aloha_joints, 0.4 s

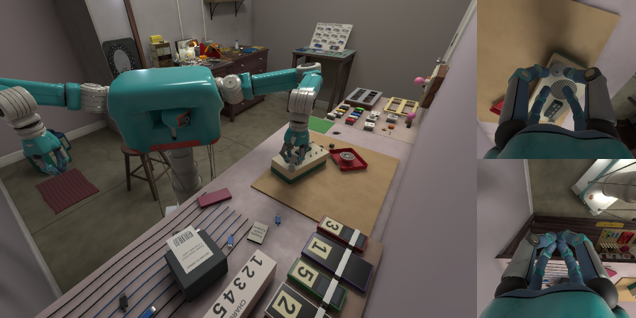R joints 106 90 -84 124 113 -88 -33, 369 -318 177, 0 1 -100, 3 100 1, 5, tips 0 -9 124, 9 0 124, 0 9 123, -9 0 123. L joints 60 95 -48 113 -79 91 -48, 396 436 117, 0 0 -100, 13 -99 0, 33, tips 0 23 123, 23 0 123, 0 -23 123, -23 0 123. Torso joints 338. Base. Camera 984 138 598, -79 13 -60, 18 98 -2
[1.042, 1.662, -0.830, 1.966, -1.376, 1.590, -0.834, 0.26, 0.000, 0.023, 0.123, 0.023, 0.000, 0.123, 0.000, -0.023, 0.123, -0.023, 0.000, 0.123, 1.842, 1.565, -1.458, 2.162, 1.970, -1.538, -0.581, 0.04, 0.000, -0.009, 0.124, 0.009, 0.000, 0.124, 0.000, 0.009, 0.123, -0.009, 0.000, 0.123, 0.338, 0.000, 0.000, 0.000]

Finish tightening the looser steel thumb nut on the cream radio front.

[1.029, 1.669, -0.833, 1.975, -1.379, 1.567, -0.695, 0.26, 0.000, 0.023, 0.123, 0.023, 0.000, 0.123, 0.000, -0.023, 0.123, -0.023, 0.000, 0.123, 1.842, 1.565, -1.458, 2.162, 1.970, -1.538, -0.581, 0.03, 0.000, -0.009, 0.123, 0.010, 0.000, 0.123, 0.000, 0.009, 0.123, -0.009, 0.000, 0.123, 0.338, 0.000, 0.000, 0.000]
